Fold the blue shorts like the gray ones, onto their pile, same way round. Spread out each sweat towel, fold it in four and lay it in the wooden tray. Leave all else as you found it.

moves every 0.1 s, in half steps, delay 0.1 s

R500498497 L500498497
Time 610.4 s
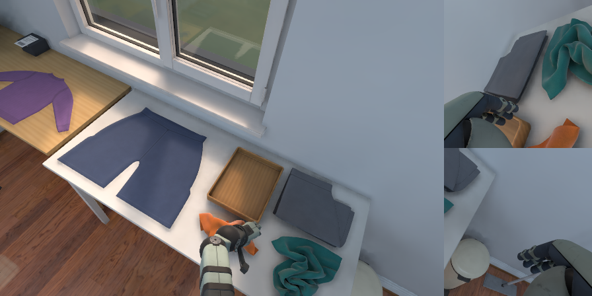C553 R628716254500600500581500559081t513490603i518589604m503589605r489590602e591653174 L535721317501600500419500442081t513510603i518411604m503411605r489410602e505639245

R500496497 L500494497
R500486497e501490501 L499486499e501488501
R500474497e501474501 L499474499e503474503
R499462496e501464501 L500462497e503462503
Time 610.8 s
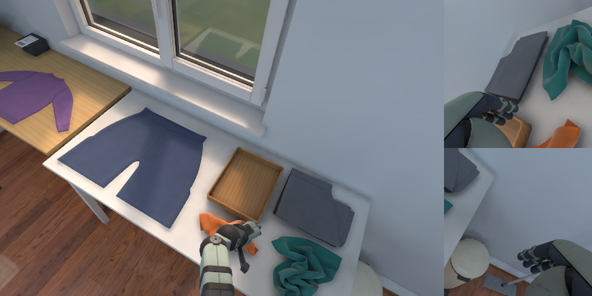C553 R628714255500600500581500559081t513490603i518589604m503589605r489590602e591652174 L535719317501600500419500442081t513510603i518411604m503411605r489410602e505639245

R497452497e499460501 L499452496e501458499
R500446497e499458501 L499446496e499458496
R500452497e499458501 L500450497e500458500
R500454497e500460503 L500454497e501458501
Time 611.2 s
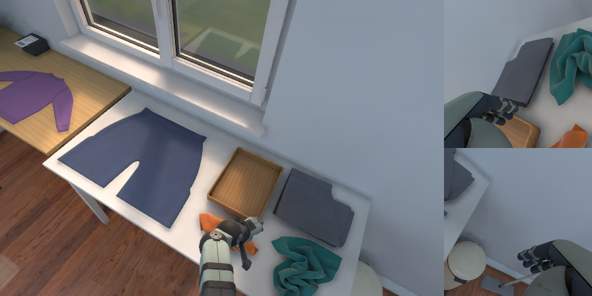C553 R628703254500600500581500559081t513490603i518589604m503589605r489590602e590643173 L535709317501600500419500442081t513510603i518411604m503411605r489410602e504630245

R499456499e500460503 L499456499e501458501
R499460499e501460501 L499458499e503460503
R499460496e501460501 L500460497e503460503
R500458497e501460501 L500458497e501460501
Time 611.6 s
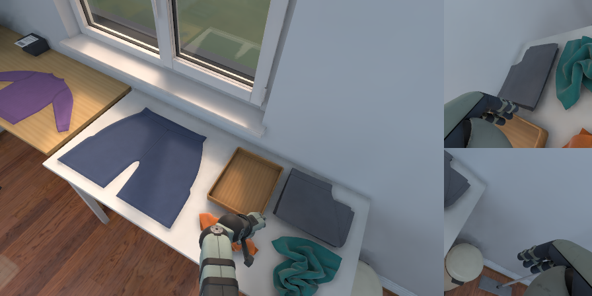C553 R628694255500600500581500559081t513490603i518589604m503589605r489590602e590634174 L535700317500600500419500442081t513510603i518411604m503411605r489410602e504621245

R500458497e501460501 L500456497e501460501
R500460497e503462503 L500458497e501460501
R499458496e501462501 L500458497e501460501
R499458496e501460501 L499458496e501460501
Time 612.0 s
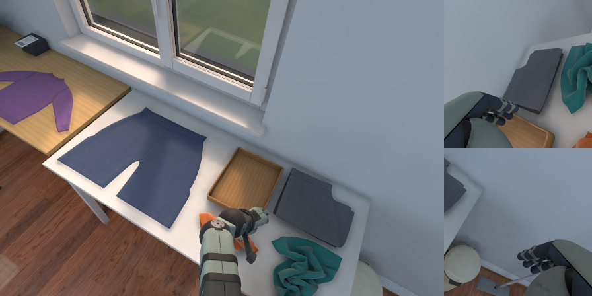C553 R628686255500600500581500559081t513490603i518589604m503589605r489590602e590625174 L535691317500600500419500442081t513510603i518411604m503411605r489410602e504612245

R500458497e501460501 L497458497e503460503
R500458497e503460503 L499458499e503460503
R500464497e503462503 L500462497e503460506
R500474497e506466503 L500474497e506462508
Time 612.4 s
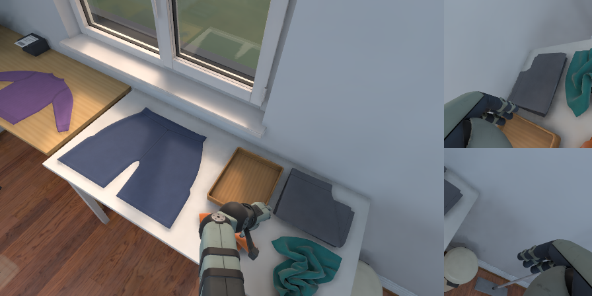C553 R628677254500600500581500559081t513490603i518589604m503589605r489590602e590616173 L535682317501600500419500442081t513510603i518411604m503411605r489410602e504603245

R500486497 L500486497e504480507
L500496497
hold
hold
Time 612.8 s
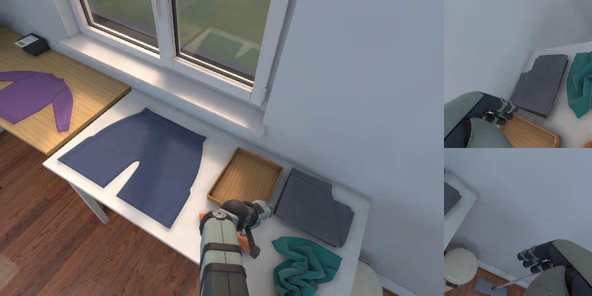C553 R628675255500600500581500559081t513490603i518589604m503589605r489590602e591611174 L535680317501600499419500442081t513510603i518411604m503411605r489410602e505598246

hold
hold
B499503499
B497507498
R496498499 B494512497
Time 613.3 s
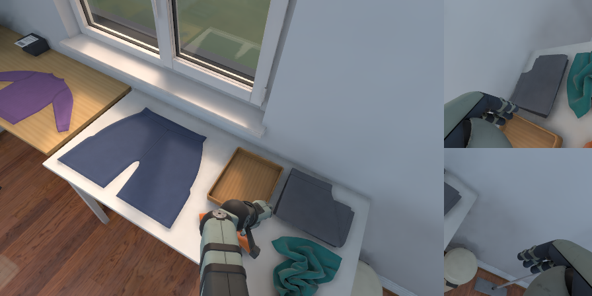C553 R628674254500600500581500559081t513490603i518589604m503589605r489590602e590611174 L535680317500600500419500442081t513510603i518411604m503411605r489410602e505598246

B492517497
B490522496
B488526495
B486529493
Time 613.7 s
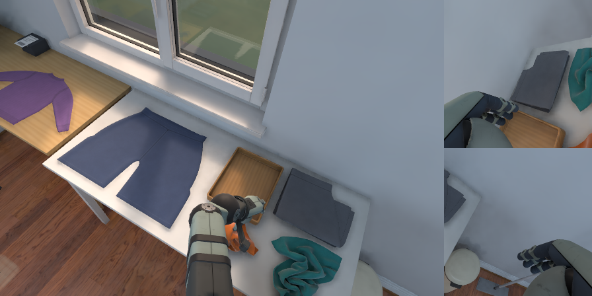C553 R621674257500600500581500558081t513490603i518589604m503589605r489590602e584611177 L529680321500600500418500443081t513510603i518411604m503411605r489410602e498598249

B485534492
B483538492
B481542491
B479545490
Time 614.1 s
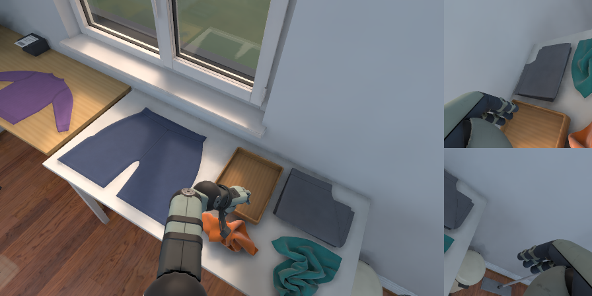C553 R608674263500600500583500556081t513490603i518589604m503589605r489590602e570611183 L518680329500600500417500445081t513510603i518411604m503411605r489410602e486598258

B478548490
B477552489
B476555488
B474558488
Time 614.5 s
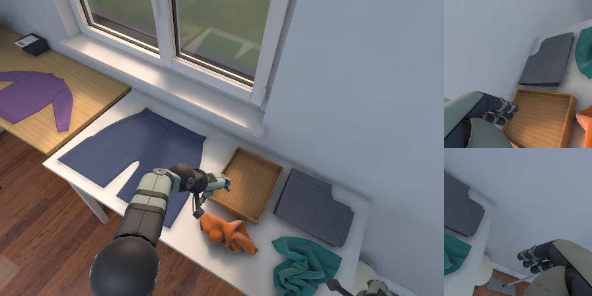C553 R590674272500600500585500553081t513490603i518589604m503589605r489590602e550611192 L502680340500600500415500447081t513510603i518411604m503411605r489410602e469598270

B473560487
B472562487
B471564486
B470566486
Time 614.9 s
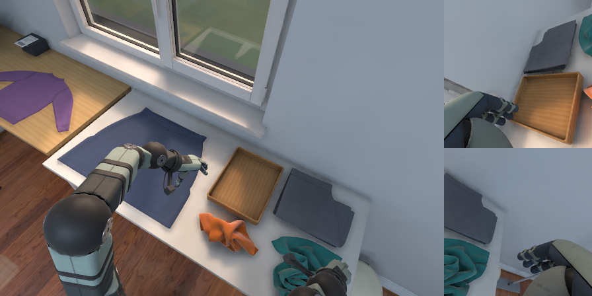C553 R569674283500600500587500550081t513490603i518589604m503589605r489590602e527611205 L483680355500600499413500451081t513510603i518411604m503411605r489410602e449598285

B470567485
B470567486
L499498499 B470568486
B470568485
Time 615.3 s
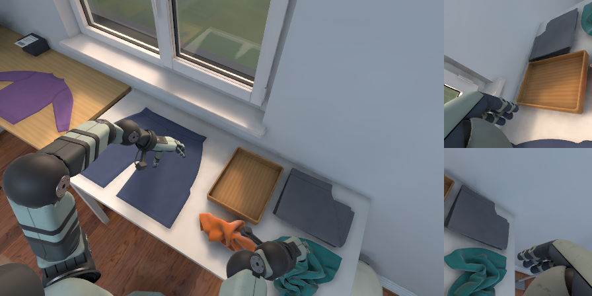C553 R546674297500600500589500546081t513490603i518589604m503589605r489590602e500611221 L464680372500600499411500455081t513510603i518411604m503411605r489410602e426598304

B470568485
B469567485
B469567486
B470567486
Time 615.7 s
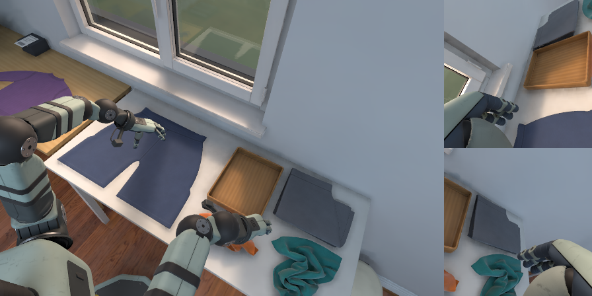C553 R524674311500600500591500542081t513490603i518589604m503589605r489590602e474611237 L445680391500600499409500459081t513510603i518411604m503411605r489410602e404598324

B471566486
B472564486
B472562486
B474559487
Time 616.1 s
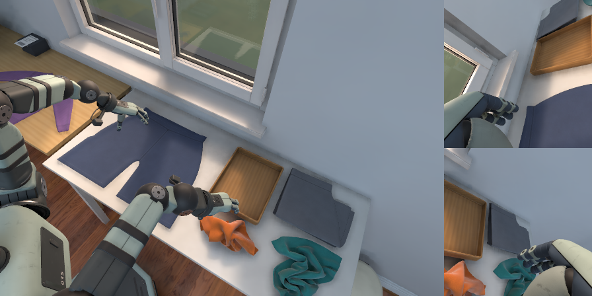C553 R502674327500600500592500538081t513490603i518589604m503589605r489590602e450611255 L427680409500600499407500463081t513510603i518411604m503411605r489410602e383598344

B475556488
B475554489
B476551489
B478548489
